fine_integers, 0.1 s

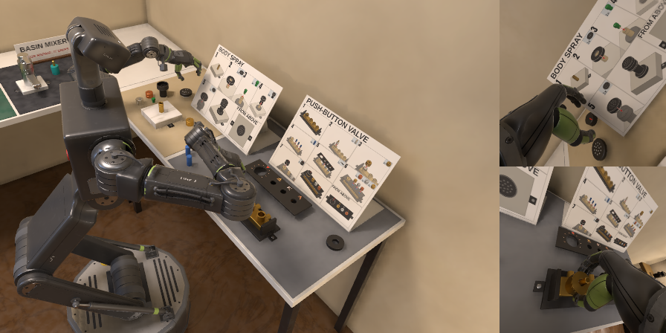R 402 -79 75, 1 0 -100, 99 -12 1, 41, tips 13 18 124, 24 74 125, 6 75 125, -9 40 60, -21 41 54. L 416 482 163, 31 22 -93, -95 4 -30, 56, tips 15 -11 124, 24 -82 125, 6 -83 125, -10 -40 66, -22 -39 60. Base. Camera 38 -1032 1037, 31 68 -66, 93 -36 8
40177,-7900,7469,23433,20846,168,4137,1251,1790,12414,2440,7373,12516,623,7481,12511,-948,3995,5950,-2084,4054,5402,41624,48172,16290,-19423,19618,-881,5598,1496,-1121,12445,2359,-8186,12542,600,-8252,12542,-1005,-4019,6640,-2153,-3902,5964,0,0,0

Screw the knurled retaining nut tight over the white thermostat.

40146,-7769,7472,27366,15268,120,2637,1751,2390,12414,2307,6999,12517,623,7181,12511,-952,4097,5845,-2086,4027,5323,41669,48167,16313,-19416,19617,-889,5621,1509,-1105,12445,2357,-8202,12543,679,-8260,12541,-1009,-4026,6669,-2075,-3881,5939,-27,-6,4
